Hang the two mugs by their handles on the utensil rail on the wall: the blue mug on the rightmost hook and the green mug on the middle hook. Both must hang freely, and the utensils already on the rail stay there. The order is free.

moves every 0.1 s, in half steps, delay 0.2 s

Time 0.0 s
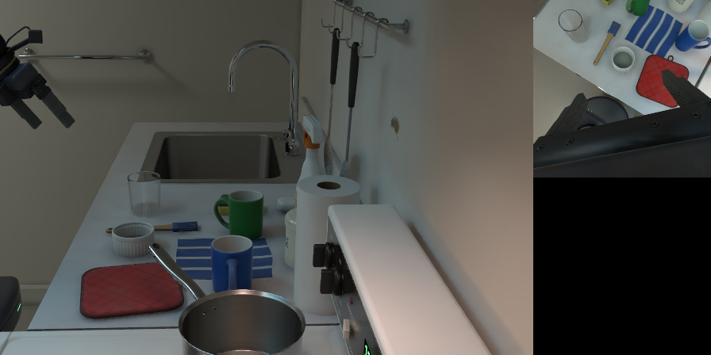C520 R401584553549582530573480435110e299562569

hold
R505500497497496499500
R512502497495490498500
R520506495489478496500
R530508493483466492500
R544512490474454488500
R557514489467444482500
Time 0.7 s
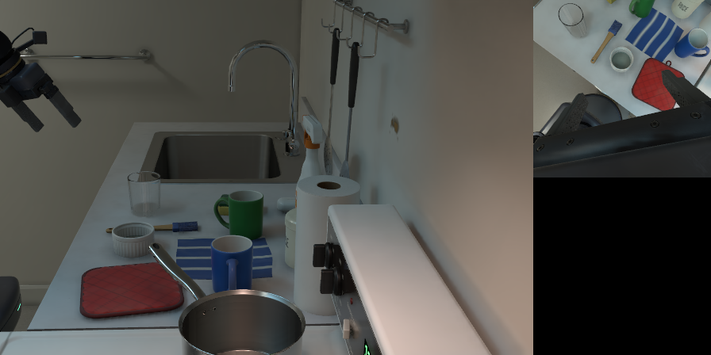C520 R404584552547583530580474446110e301561568

R563518488461434479500
R569520487455428475500
R571522486451426472500
R567522486451430472500
R564522485448430474500
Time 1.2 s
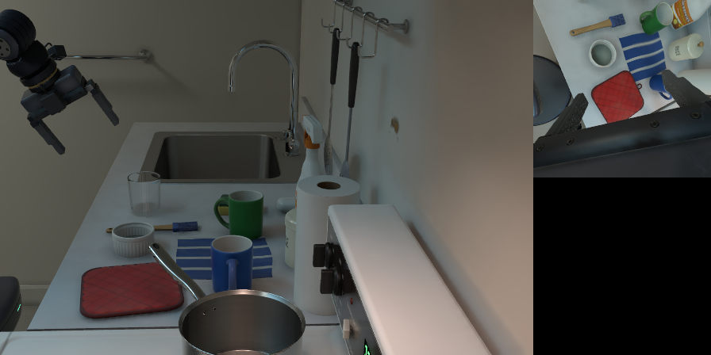C520 R420589549546585527586450511110e313556560

R560520487446430475500
R558520486442428476500
R553520486441430479500
R549522488443432483500
R548522489442432485500
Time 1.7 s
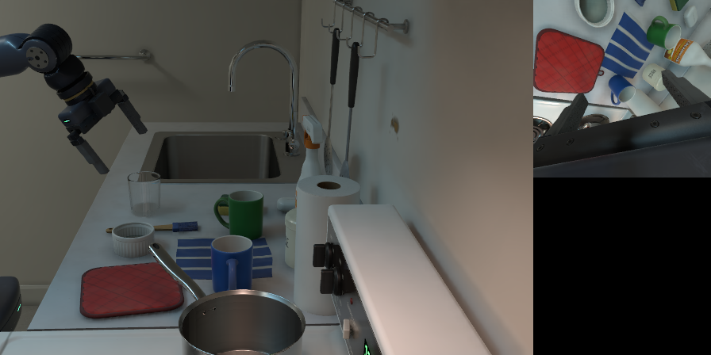C520 R437595546550585516541460582110e324554555

R545520488439432489500
R541520488439432493500
R540522490438432496500
R540526490438432500500
R537526489438432505500
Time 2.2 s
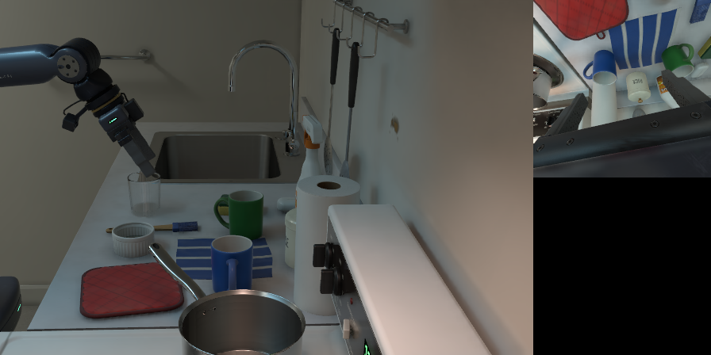C520 R450601543553585501477513597110e333553553

R535524490439432507500
R535526490439432511500
R535528490440432513500
R535532490440432517500
R533532491441432519500
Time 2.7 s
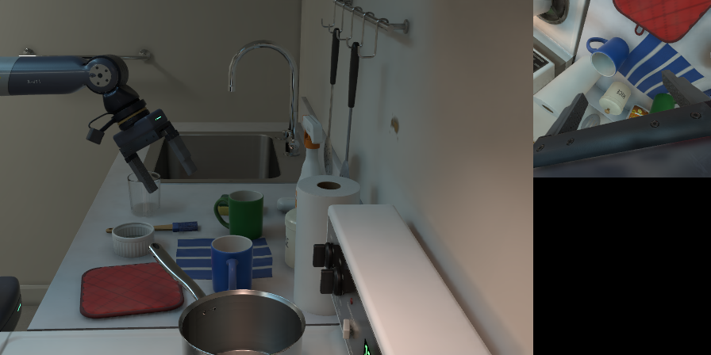C520 R460609540551585486426552543110e344554552

R535532490442434523500
R536534492443434525500
R536538492446434526500
R532536492452440525500
R528532493458448524500
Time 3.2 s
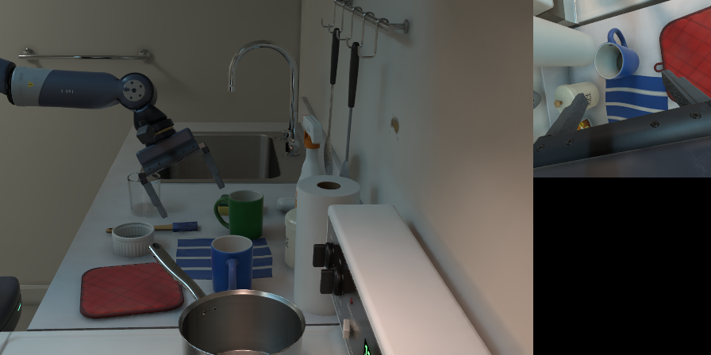C520 R469617538548583472413539470110e357556553

R524528495467458520500
R518522496477468513500
R512514497486478509500
R504506498491488504500
R499502498496496502500
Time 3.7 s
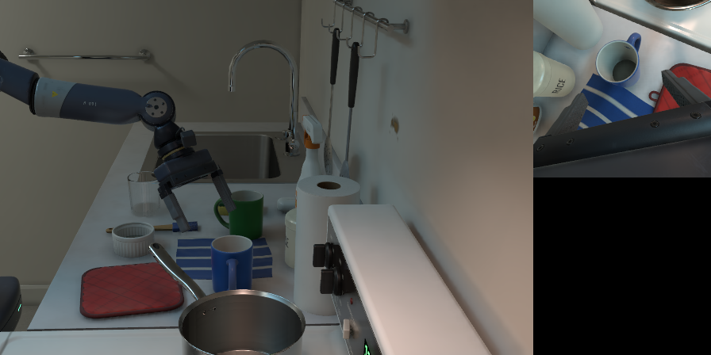C520 R477626537546581464435503424110e366559554

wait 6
R497498499
hold
R499498498
R499498498
R499500498
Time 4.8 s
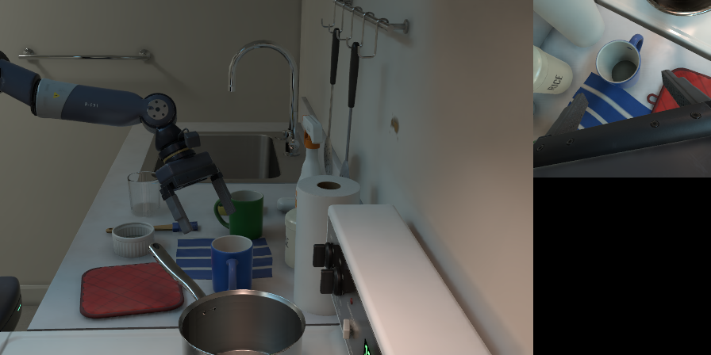C520 R477627537546581463437500422110e367559554

R505508496
R511518490
R522534485
R530546479
R535556475
R532556474
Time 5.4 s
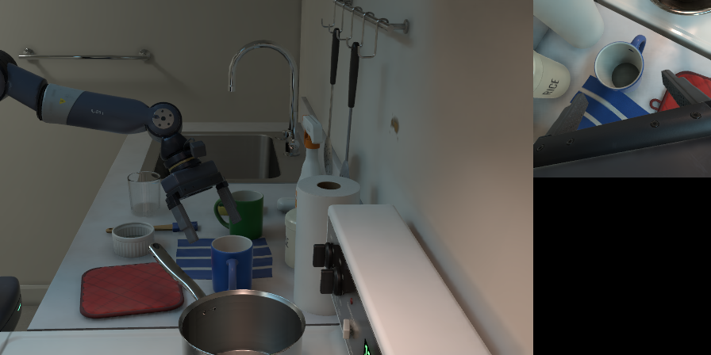C520 R480631535546581463437500422110e371561554

R528550476
R522538481
R513524490
R506512493
R501504497
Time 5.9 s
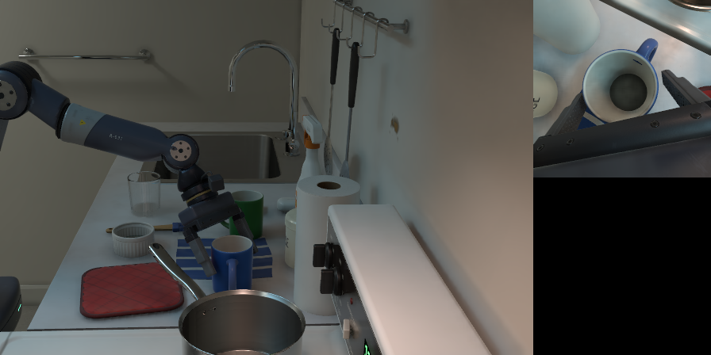C520 R488646529545581463437500422110e382566552

R499500498
hold
R499498498499500498460
R498498501499500498460
R498498501500500500460
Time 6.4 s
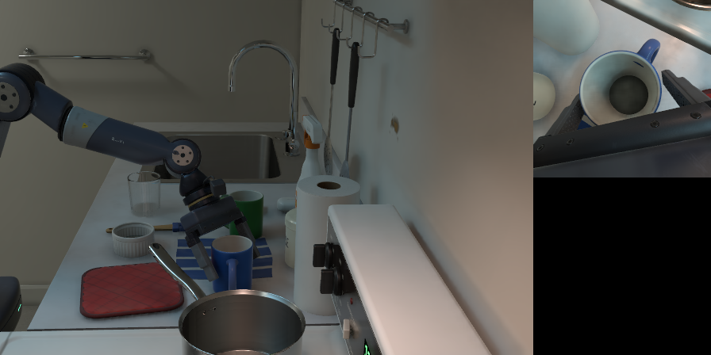C520 R489647528546581463437500422110e383567552

R497498499500500500460
R499500498500500500460
R499500498500500500460
R497500499500500500490
R497500499500500500490
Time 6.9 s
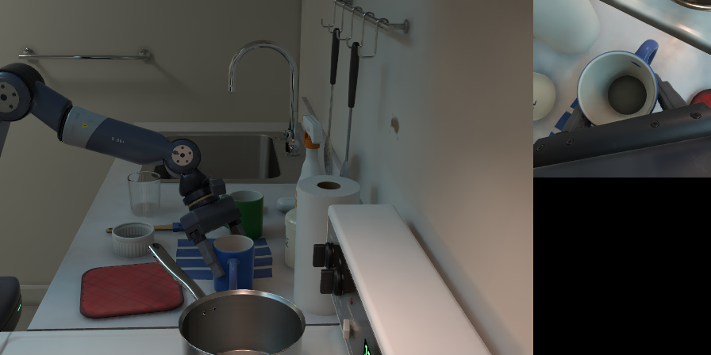C520 R489647528546581463437500422078e383567552

R497500499500500500490
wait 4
R499498498
R499492498e500492500
R499480498e500480500
R498464501e500468500
R498454501e497460499
R498444501e496456500
R497442499e496454500
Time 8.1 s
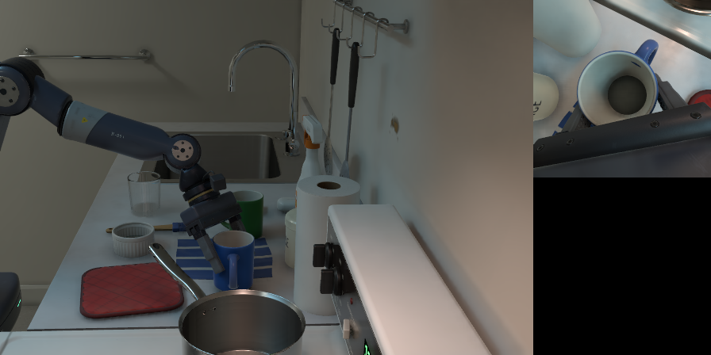C520 R489643528546581463437500422077e383563552

R497448499e497456499
R497456499e500458500
R497456499e500458500
R497454499e500458500
R498454501e500458500
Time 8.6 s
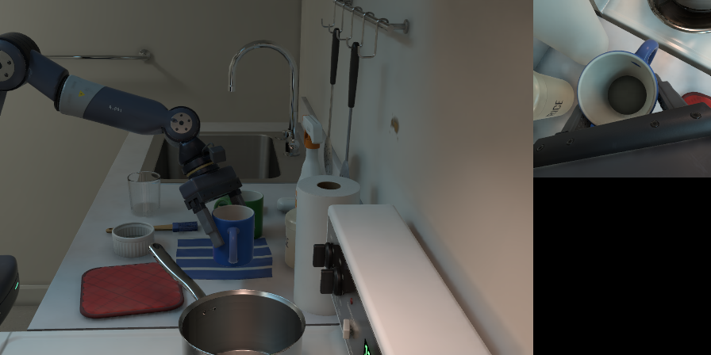C520 R489630528546581463437500422077e382552552

R498454501e500458500
R497458499e500458500
R497456499e499458498
R497456499e500458500
R497456499e500460500
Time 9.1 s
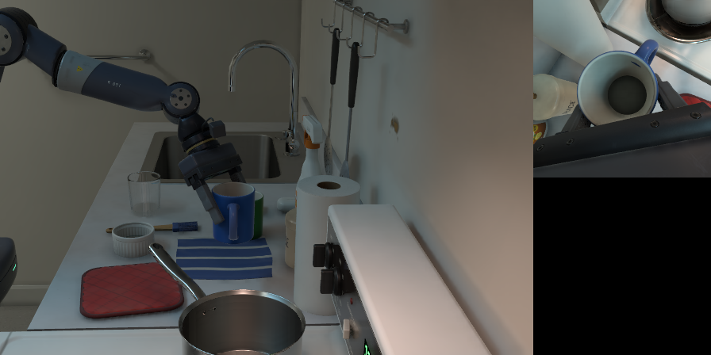C520 R489620528546581463437500422077e382540552

R497458499e500460500
R497458499e500460500
R497466499e502462499
R497476499e504468500
hold
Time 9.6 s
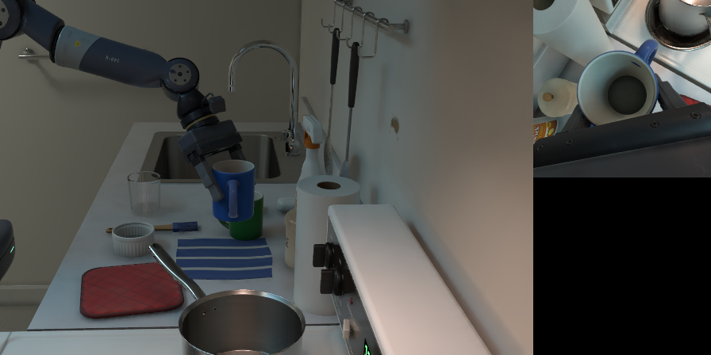C520 R489608528546581463437500422077e382529552

hold
hold
hold
hold
R503486501497498499500
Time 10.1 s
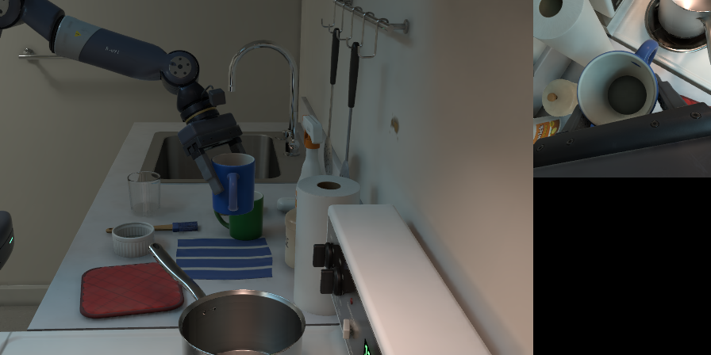C520 R489605528546581463437500422077e383525552

R507474501494494496500
R514458502490488494500
R521442503485484492500
R529424504479482488500
R534414506474478488500
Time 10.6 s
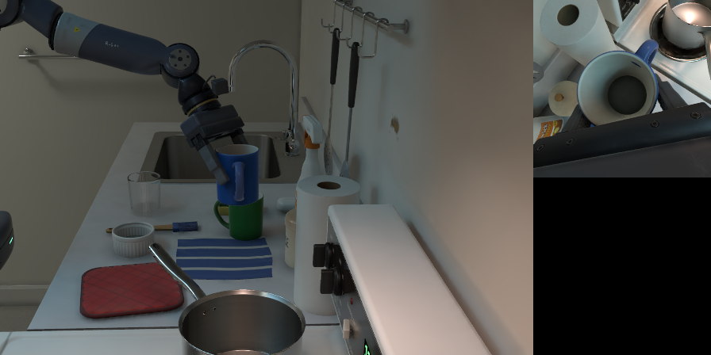C520 R492599528551577462442497418077e382524552

R541410507472476487500
R548410508473478486500
R557410508474478483500
R564410510474478482500
R571414511473480480500
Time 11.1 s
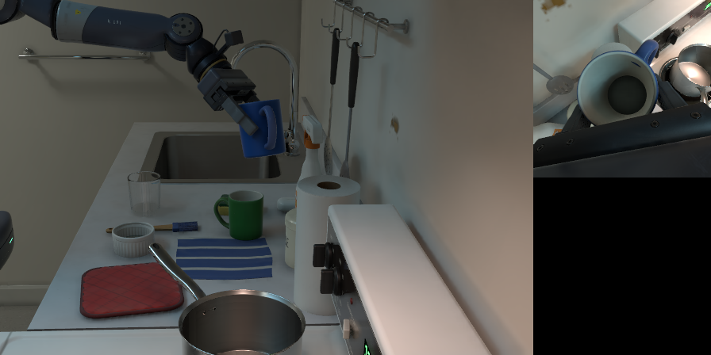C520 R504576531567561457459482411077e380523554

R574418512475482479500
R569428510478484482500
R559440508483486484500
R542456505487490486500
R523472502491494491500
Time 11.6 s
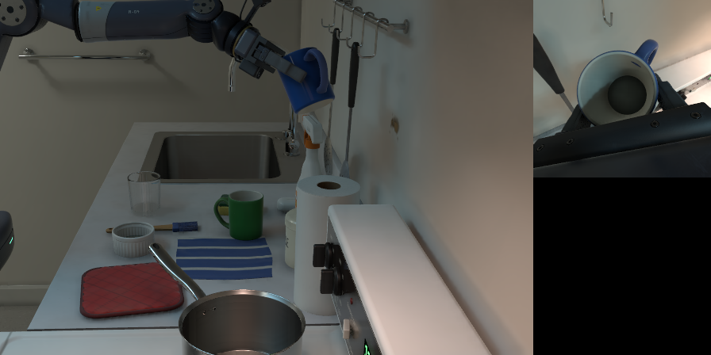C520 R521558533581540458470469410077e388529555

R507484501
hold
hold
hold
R507500497
R516500497
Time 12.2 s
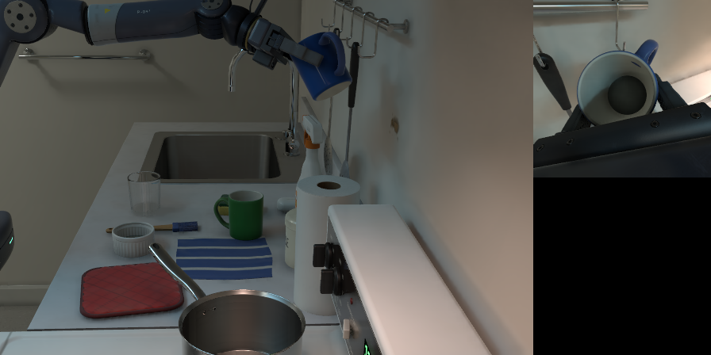C520 R528551534586532460472465411077e392532555

R528504498500502500500
R534500502502502499500
R534498506
R527494510
R520494510495502498500
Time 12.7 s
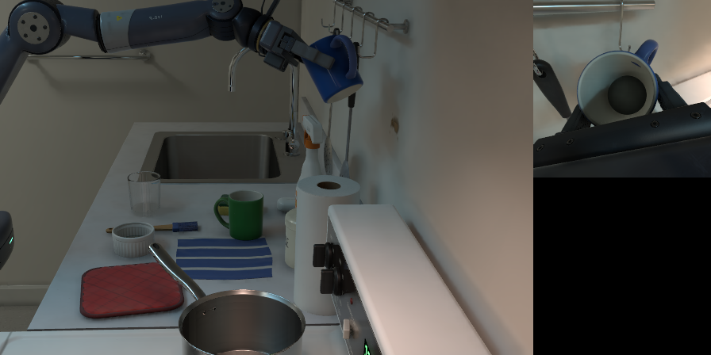C520 R533552534585533460471465411077e399538555

R519500507490502498500
R518506500483502497500
R515510495478502495500
R513514490475504494500
R510520484475504494500
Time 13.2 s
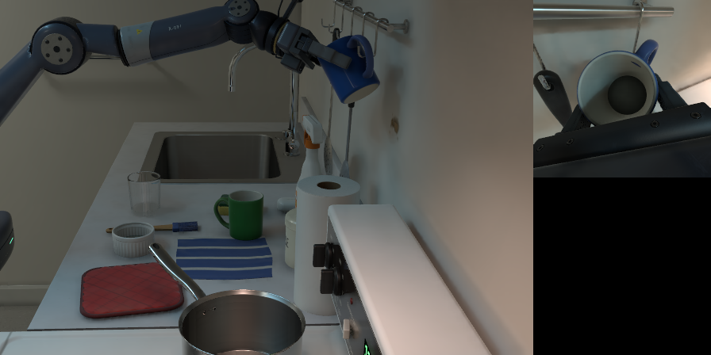C520 R541553536585529456470459414077e407546557

R508522483475504494500
R506520484475504494500
R503514488480502496500
R501508493488502497500
R497502495
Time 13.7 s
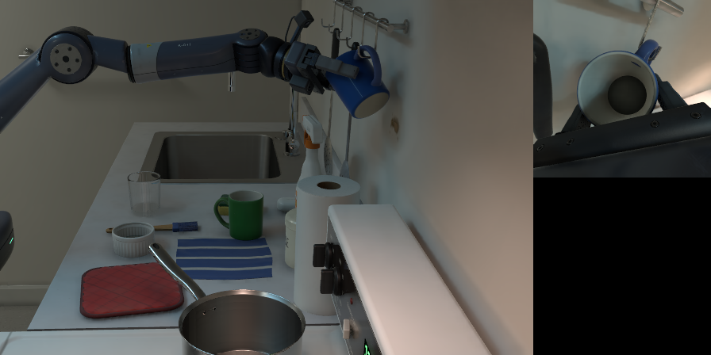C520 R544559533584514448465442426077e410551557

R497500499498500501500
hold
hold
hold
hold
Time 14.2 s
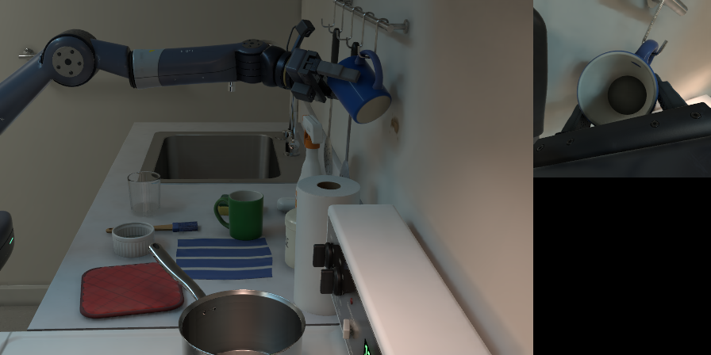C520 R545561532584511447464438430077e410551557

R496496497499500498500
hold
R496494497
hold
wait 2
R497498499500500500523
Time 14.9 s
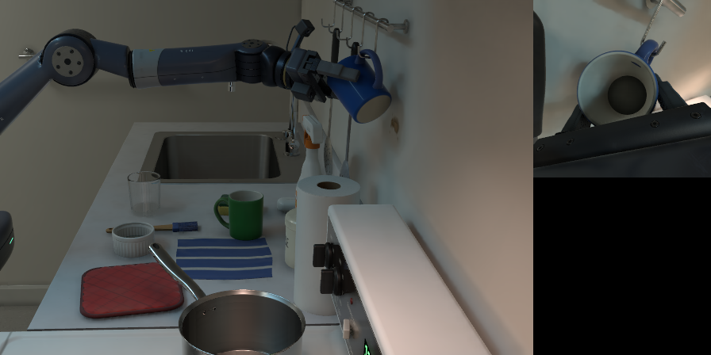C520 R545560532584510447464438430077e410551557

hold
hold
hold
hold
hold
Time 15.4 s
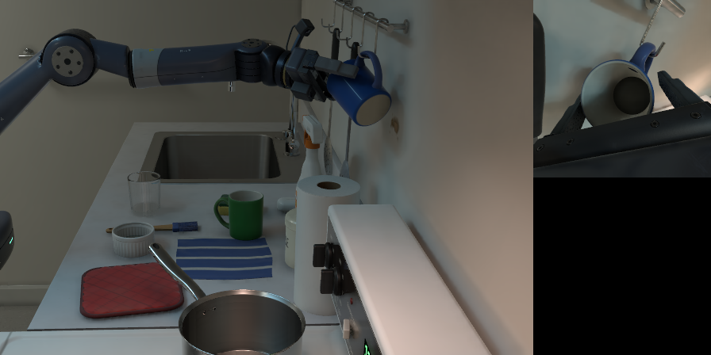C520 R545560532584510447464438430100e410551557

R492498502
R485498505
R472494515
R455492526
R439490535
